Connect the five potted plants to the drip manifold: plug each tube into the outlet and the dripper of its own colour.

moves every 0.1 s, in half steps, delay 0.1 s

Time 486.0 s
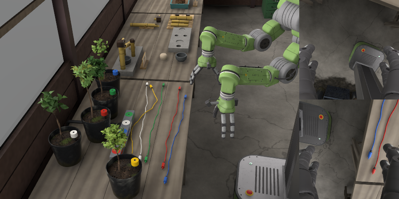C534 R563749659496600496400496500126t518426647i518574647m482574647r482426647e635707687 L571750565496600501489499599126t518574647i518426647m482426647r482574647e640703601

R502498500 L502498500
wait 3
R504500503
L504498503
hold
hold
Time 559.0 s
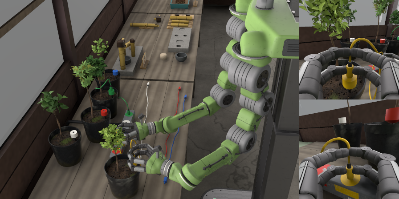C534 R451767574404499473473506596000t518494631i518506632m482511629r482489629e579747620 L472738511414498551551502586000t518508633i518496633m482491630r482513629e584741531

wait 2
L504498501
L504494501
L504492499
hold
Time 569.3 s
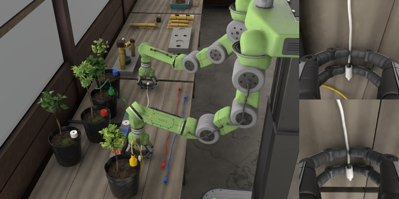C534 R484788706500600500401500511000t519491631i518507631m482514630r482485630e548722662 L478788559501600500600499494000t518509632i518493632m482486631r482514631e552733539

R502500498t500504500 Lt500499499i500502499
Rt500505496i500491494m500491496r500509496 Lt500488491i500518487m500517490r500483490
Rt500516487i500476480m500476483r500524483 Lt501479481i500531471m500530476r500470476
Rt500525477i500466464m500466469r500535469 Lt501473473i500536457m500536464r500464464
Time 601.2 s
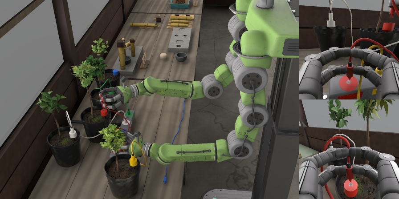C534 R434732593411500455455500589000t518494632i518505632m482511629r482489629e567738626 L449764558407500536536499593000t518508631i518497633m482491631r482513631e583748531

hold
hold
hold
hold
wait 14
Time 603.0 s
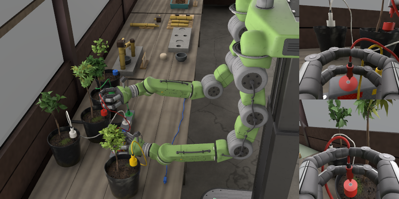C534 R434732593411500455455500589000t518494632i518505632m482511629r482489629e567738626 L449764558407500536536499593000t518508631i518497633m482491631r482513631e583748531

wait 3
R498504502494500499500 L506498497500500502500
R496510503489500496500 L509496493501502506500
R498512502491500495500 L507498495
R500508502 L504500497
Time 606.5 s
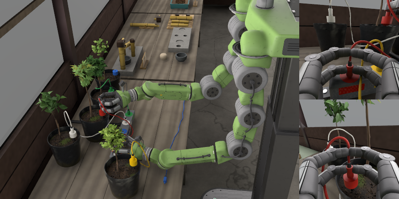C534 R432738593410499456456505589000t518494632i518505632m482511630r482489630e565739626 L449768557407497537537500593000t518508631i518497633m482491631r482513631e582748531

hold
R508508497
hold
hold
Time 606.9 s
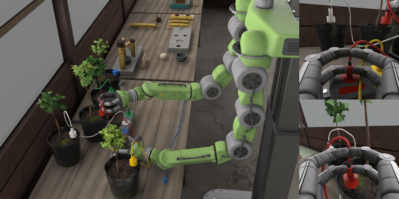C534 R432738593410499455455505589000t518494632i518505632m482511630r482489630e566739626 L449768557407497537537500593000t518508631i518497633m482491631r482513631e582748531

hold
hold
hold
Rr500537463
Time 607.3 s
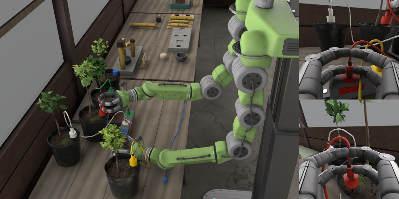C534 R432738593410499455455505589000t518494632i518505632m482512631r482489630e566739626 L449768557407497537537500593000t518508631i518497633m482491631r482513631e582748531

hold
hold
hold
hold
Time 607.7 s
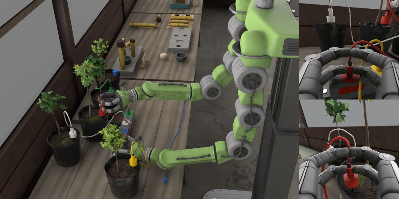C534 R432738593410499455455505589000t518494632i518505632m482512631r482489630e566739626 L449768557407497537537500593000t518508631i518497633m482491631r482513631e582748531

Rm500461462
hold
R508506497 L504500499
R506498497 L504494499
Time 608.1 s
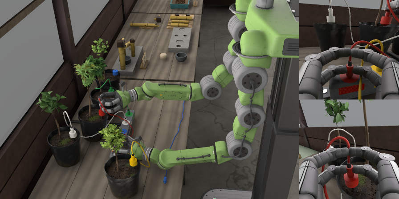C534 R432738593410499455456505589000t518494632i518505632m482512631r482490630e566739626 L449768557407497537537500593000t518508631i518497633m482491631r482513631e582748531

R504492497m500461461 L504490499
hold
R508492497 L504488499
Rm500462462
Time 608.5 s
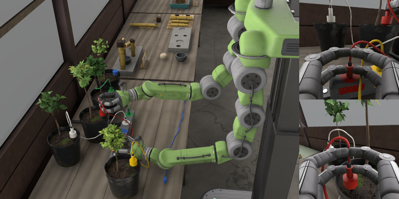C534 R432737593411500455455505589000t518494632i518505632m482511630r482489630e566739626 L450768557407498537537500593000t518508631i518497633m482491631r482513631e583748531

R506494499 L502492500
R506498499 L502498500
R504502499 L504502499
hold
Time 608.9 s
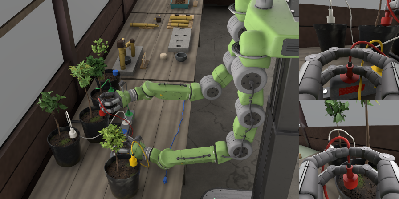C534 R432737593411500455455505589000t518494632i518505632m482511630r482489630e566739626 L450768557407497537537500593000t518508631i518497633m482491631r482513631e582748531

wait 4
L504504499
hold
hold
L502498500500500500500
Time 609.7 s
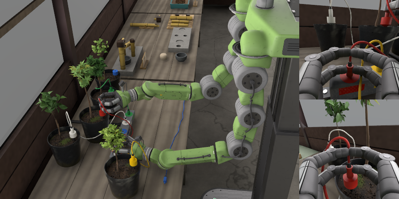C534 R432738593411500455455505589000t518494632i518505632m482511630r482489630e565739626 L450768557407497537537500593000t518508631i518497633m482491631r482513631e582748531

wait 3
Rt500527473i500461456m500462464r500537464 Lt500473474i500537455m500538460r500462462
Rt500518482i500471472m500471477r500528477 Lt500482483i500527471m500529474r500470475
Rt500499494i500495491m500493494r500507494 Lt500499495i500502491m500507493r500491493
R504502499t500486499i500514498m500509500r500491500 Lt500512500i500484497m500490499r500507499
Rt500485499i500518499m500511500r500489500 Lt500514501i500481498m500487499r500509499
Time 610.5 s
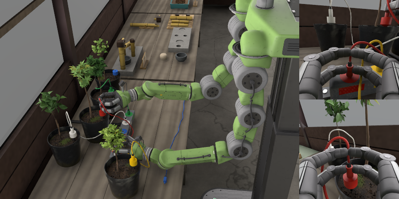C534 R432738593411500455455505589001t518489629i518506629m482513630r482487630e566739626 L450768557407497537537500593000t518510629i518495629m482489630r482513630e582748531

Rt500486501i500519501m500511500r500488500 Lt500514502i500481501m500486500r500510500
R502498500t500495500i500509501m500506500r500494500 Lt500505500i500491501m500492500r500509500
Ri500502500m500501500r500499500 Li500498501m500498501
Rt500502500 Lt500498500r500504501
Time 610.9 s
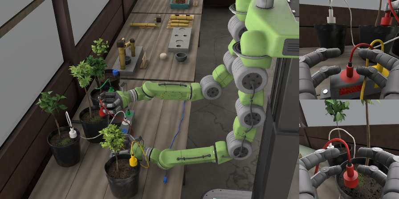C534 R432738593411500455455506589029t518477630i518523630m482522630r482478630e566739626 L450768557407497537537500593029t518522630i518478630m482477630r482524630e582748531

Lt500499500m500502500r500502501
Lr500500501
hold
Lr500498501
hold
Lr500498500
Lr500498500
hold
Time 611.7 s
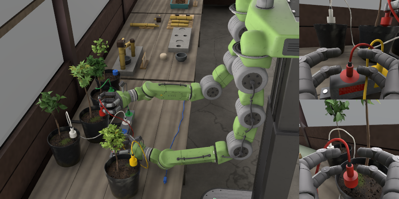C534 R432738593411500455455506589027t518479630i518522630m482521630r482479630e566739626 L450768557407497537537500593027t518521630i518479631m482479630r482522631e582748531

hold
R506498501 L504500499r500499500
R517498508500498500500 L518502495498500500500
R533498515502496500500 L535504493496504501500
R550498525504492501500 L553498492492510503500
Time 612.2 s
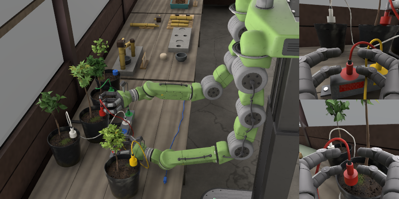C534 R435738594411501454454505589027t518479630i518522630m482521630r482479630e568740627 L453769556407498537537501593027t518521630i518479631m482479630r482521631e585748530

R566498535508488501500 L564488493487514506500
R580500547516484498500 L568474496481522511500
R589502556522480497500 L565464501474528516500
R594506565529478494500 L551456505466534517500
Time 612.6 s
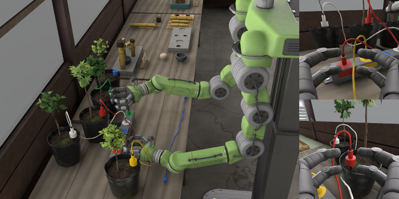C534 R453739605417509444444495583027t518479630i518522630m482521630r482479630e580742630 L468763556415498553552519583027t518521630i518479631m482479630r482521631e595747532

R597508569535478491500 L538452509462536518500
R597510571539480488500 L528456510458536514500
R595510571541480488500 L524462511455536511500
R593510569542482486500 L524468509454534507500
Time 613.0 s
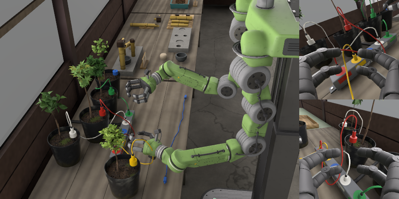C534 R473742619427531439432479570027t518479630i518522630m482521630r482479630e589741631 L474755558431510572567546558027t518521630i518479631m482479630r482521631e593746533

R593512567544486483500 L525472506452530503500
R591516568544488481500 L531476502449528499500
R589522570546488481500 L536478495447524498500
R583530573547490479500 L540482486447520496500
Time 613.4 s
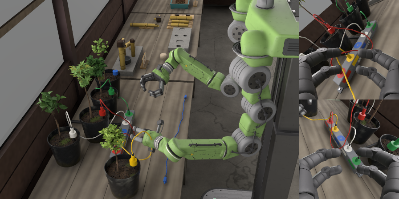C534 R490745631436554446425469558027t518479630i518522630m482521630r482479630e593739631 L480752559443534575574560530027t518521630i518479631m482479630r482521631e588745532

R579538571547490477500 L545484477447514494500
R575544572545490475500 L550488466444510492500
R573548572545490475500 L552492456444504490500
R573548572543490476500 L552498444446500488500
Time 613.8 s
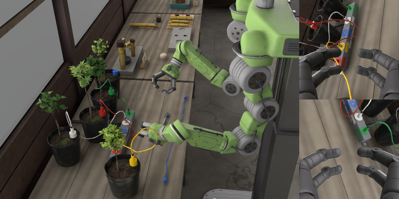C534 R506755647449578463416465542027t518479630i518522630m482521630r482479630e595737630 L490751551451563559579561500027t518521630i518479631m482479630r482521631e588743532

R573546570543490474500 L553506434447496484500
R573544568543490474500 L552518426446492480500
R572542566540492472500 L547528422448490477500
R573536560536492472500 L542540425454490472500
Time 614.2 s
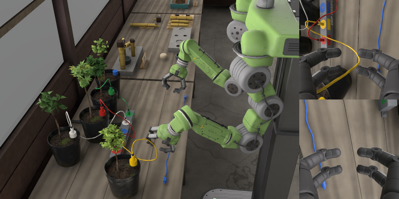C534 R521765661466593485408471527027t518479630i518522630m482521630r482479630e598738628 L500755535458586529587547484027t518521630i518479631m482479630r482521631e590741532

R573530554534492473500 L536550430461490469500
R567524545529494476500e513512490 L530556441467492468500
R558518536523494478500 L522554454474494472500
R547514530517496481500 L513548468480496475500
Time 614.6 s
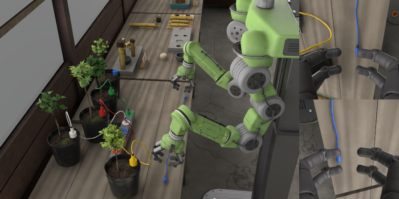C534 R536770672484599504403484517027t518479630i518522630m482521630r482479630e601740625 L508767521479598503596521481027t518521630i518479631m482479630r482521631e589741532

R537508521514498486500 L509538478485498480500
R522504511 L505522491
L504508497
hold
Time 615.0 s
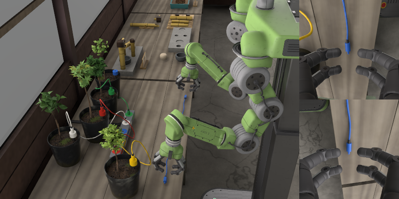C534 R540771674489599509402487516027t518479630i518522630m482521630r482479630e602740624 L508771519486599498597514480027t518521630i518479631m482479630r482521631e587741531

hold
hold
hold
L498498500
L498496500
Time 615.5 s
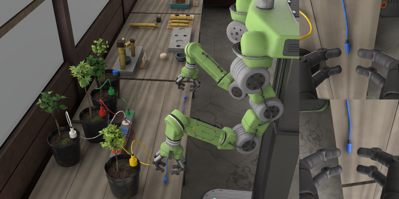C534 R540771674489599509402487516027t518479630i518522630m482521630r482479630e602740624 L508771519486599498597514480027t518521630i518479631m482479630r482521631e587741531

hold
hold
R502502498 L500502502500500498500
R497512492497500496500 L497512508499498496500
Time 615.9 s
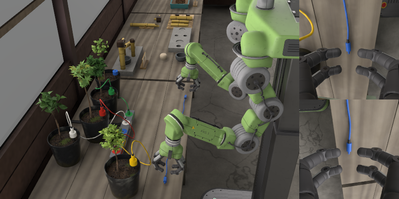C534 R540771674489599509402487516027t518479630i518522630m482521630r482479630e602740624 L508771519486599498597513480027t518521630i518479631m482479630r482521631e586741531

R490524485495502493500 L494524517501494494500
R487536482493502491500 L493536523503492490500
R487544482490504489500 L491544524504490485500
R490546485490504489500 L493546519504490483500
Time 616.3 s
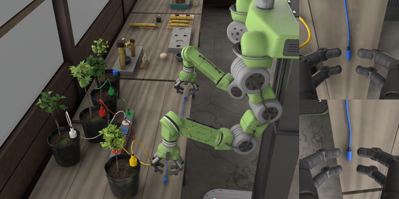C534 R538780670496600503402496519027t518479630i518522630m482521630r482479630e600740626 L507779524495600499599504486027t518521630i518479631m482479630r482521631e583741531

R493542491490504489500 L496542511504490485500
R497534496 L499534504
R502528498 L500528500
R502520500 L502520500500500500500
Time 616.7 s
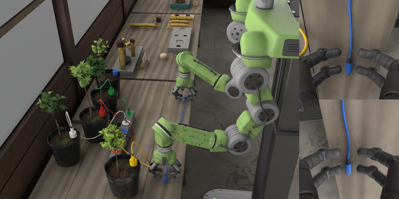C534 R537787669500600500402501520027t518479630i518522630m482521630r482479630e599741627 L506786525501600500599499490027t518521630i518479631m482479630r482521631e580742530

R502512500 L504512499
L502506500
hold
hold
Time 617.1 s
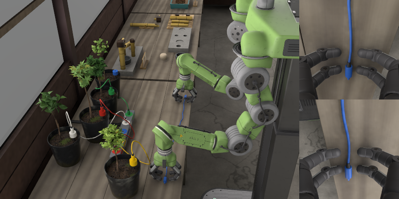C534 R537788669500600500402500520027t518479630i518522630m482521630r482479630e599742627 L506788525501600500599499490027t518521630i518479631m482479630r482521631e580742530

hold
Rm500500501
Rr500500501
Rt500504500i500495500m500495500r500505500 L502498500t500495500i500505500m500505500r500495500
R504500499500502500500 L502498502
Rt500504500m500495500r500505500 L502498502500498500500i500505500m500505500r500495500
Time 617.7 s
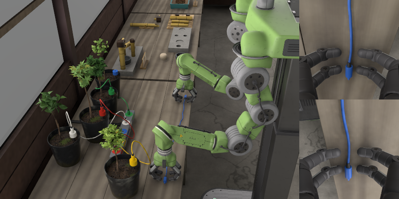C534 R537788669500600500402500520023t518481630i518520630m482519630r482481630e599742627 L506788525501600500599499490023t518519631i518481631m482481630r482519631e580742530

R504500499t500503500i500495500m500495500r500505500 Lt500497500i500505500m500505500r500495500
Rm500496500r500505500 Li500505500m500505500r500495500
Rt500503500i500496500m500495500r500505500 Lt500497500i500505500m500505500r500495500
Rt500503500i500496500m500495500r500505500 Lt500497500i500505500m500505500r500495500
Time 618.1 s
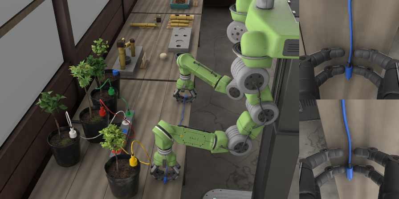C534 R537788669500600500402500521013t518485630i518514630m482514630r482486630e599742627 L506787525501600500600499491012t518515631i518487631m482486631r482513631e580742530

Rt500504500i500496500m500501500r500499500 Lt500496500i500505500m500499500r500500499
Rt500504500i500496500m500501500 Lt500496500i500505500r500500499
Rt500504501i500496501 Lt500496500i500505500m500499499
Rt500504500i500496500 Lt500496500i500505500
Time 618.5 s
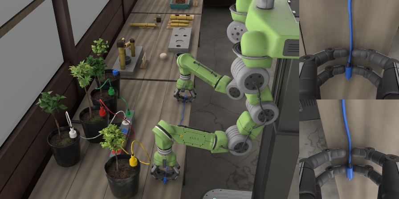C534 R537788669500600500402500521004t518489630i518510630m482514630r482486630e599742627 L506787525501600500600499491002t518510631i518493631m482485631r482513631e580742530

Rt500504500i500495500 Lt500496500i500505500
Rt500504500i500495500 Lt500496500i500506500
Rt500504500i500495500 Lt500495499i500506499
R502500500i500497500 Lt500494495i500510493m500509496r500491495
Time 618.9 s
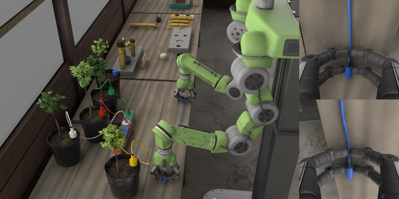C534 R537787669500600500402500521000t518492631i518508631m482514631r482485630e599742627 L506787525501600500600499491000t518509632i518494633m482485631r482513631e580742530

Rt500510492i500484488m500484490r500516491 Lt500483485i500526477m500525483r500475482
Rt500520483i500470473m500470477r500530478 Lt500475476i500535461m500535469r500465468
Rt500526473i500463458m500464465r500536465 Lt500472473i500537456m500536465r500464465
Rt501526475i500463460m500465468r500535467 Lt500473474i500537457m500535467r500465467
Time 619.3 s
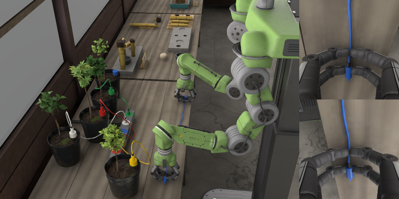C534 R537788669500600500402500521000t518493630i518507631m482511628r482488629e599742627 L506787525501600500600499491000t518508631i518494632m482488629r482510629e580742530

hold
Rt499525476i500463461r500535468 L502498500i500538457m500536467r500465467
Rt498526477i500463462 Lt500473474r500464467
Ri500464463
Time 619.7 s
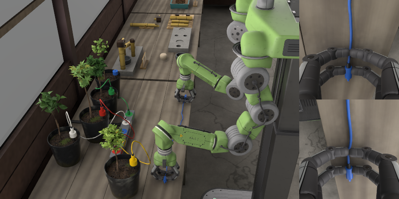C534 R537788669500600500402500521000t520494630i518506630m482511628r482488628e599742627 L506787525501600500600499491000t519507631i518494632m482488629r482510629e580742530

Ri500463461 Li500539456r500464466
Rt499525475 Lt500473473i500539455m500537466
Lt501473473r500464465
hold
Ri500463459m500465468r500536468 Lt500473473i500540455
Rt499525474i500462459 Lt501473473r500463465
Rr500536467
Rm500464467 Li500540454m500538465
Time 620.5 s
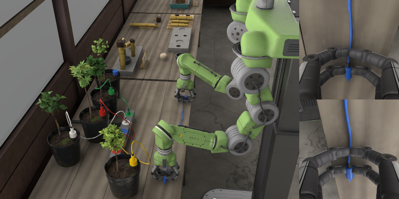C534 R537788669500600500402500521000t520495631i518507631m482511629r482489629e599742627 L506787525501600500600499491000t518506631i518494632m482488629r482510629e580742530

hold
hold
R502482500500502502500 L502472500501500508500t501472473
R500464500499504506500 L504442501502500516500r500463464
R492452503498506514500 L505418505503496524500
